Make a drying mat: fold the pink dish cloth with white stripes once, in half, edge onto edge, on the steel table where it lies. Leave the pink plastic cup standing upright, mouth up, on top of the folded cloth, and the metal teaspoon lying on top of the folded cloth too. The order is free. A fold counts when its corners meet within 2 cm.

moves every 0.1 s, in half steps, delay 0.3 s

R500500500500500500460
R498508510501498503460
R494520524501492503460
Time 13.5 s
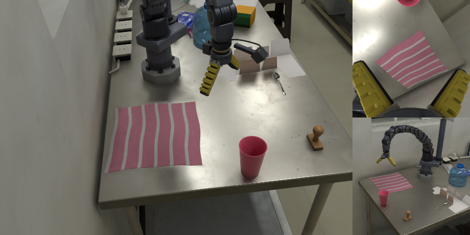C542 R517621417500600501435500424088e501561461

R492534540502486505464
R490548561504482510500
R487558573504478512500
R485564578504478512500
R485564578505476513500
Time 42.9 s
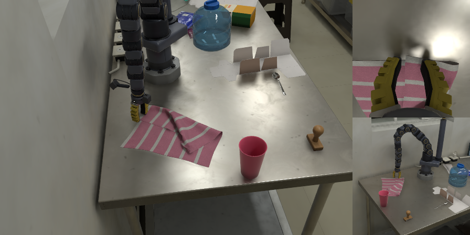C542 R453690471493600499551505586030e461592465

R500502500
R500504500
hold
R500500500
hold
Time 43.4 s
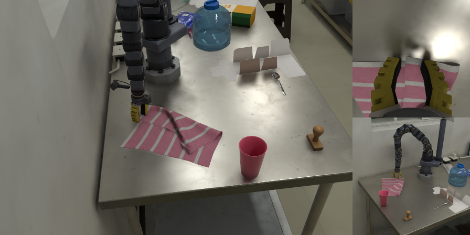C542 R453691471493600499551505586030e461593465

R500500500
hold
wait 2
R500500500500500500470
hold
hold
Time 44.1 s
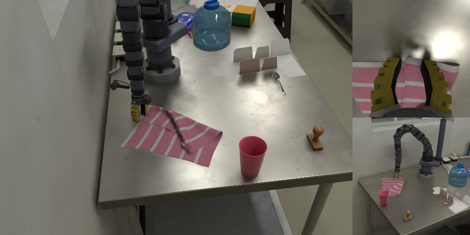C542 R453691471493600499551505586030e461593465

hold
hold
hold
R498492499500498500529
R496486498500494500500
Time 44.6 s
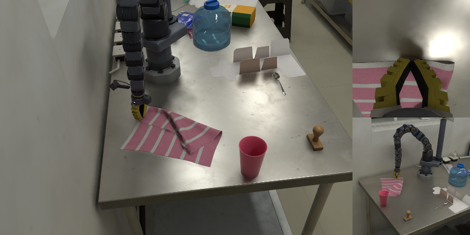C542 R453691471493600499551505586000e461593465

R495488496503492499500
R493496495503490499500
R493500495503490499500
R495500496503490499500
R495500496503490499500
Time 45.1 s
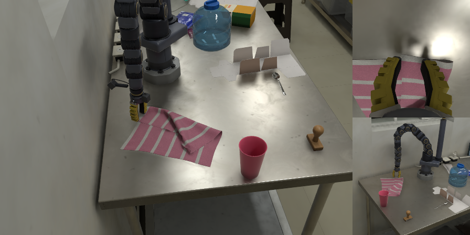C542 R452689471493600499546504589031e459590466

R494500498503490497500
R493500497503490497500
R493500495503492499500
R497500497500494500500
hold
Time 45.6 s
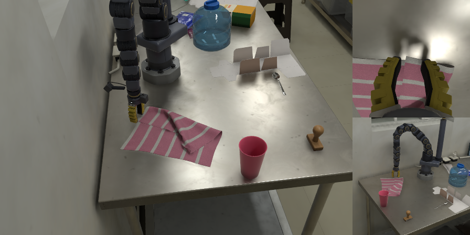C542 R451689470495600502538501592031e456590465

hold
R501506498
R501512498
R501512498
R500510500
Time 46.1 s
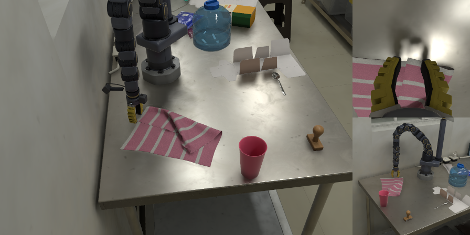C542 R450689469495600502535500594031e455590465

R502506501
hold
R500502500500500500497
hold
hold
